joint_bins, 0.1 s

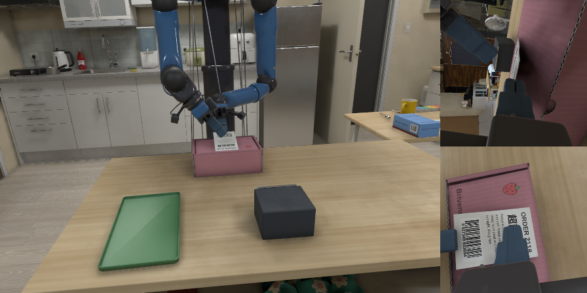R joints -11 32 71 38 -97 -78, 594 23 939, -7 61 -79, 99 11 0, 0. L joints -45 -10 100 -72 -52 -11, 501 29 914, 96 10 -25, -25 -3 -97, 0. Torso joints 706. Base. Camera 1548 49 1247, -94 -3 -35, -2 100 -4

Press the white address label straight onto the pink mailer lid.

126 128 121 127 134 126 0 127 128 125 126 128 132 0 128 128 128 128
